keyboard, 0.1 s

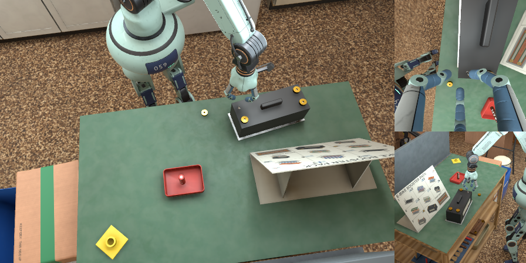R 125 937 540, 1 100 0, -17 0 -99, 39, tips 0 -28 147, 24 14 147, -24 14 147. Base. Camera 1097, -3 92 39, 100 3 0

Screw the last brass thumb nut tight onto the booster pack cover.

> a28 f3 w1 q6 x1
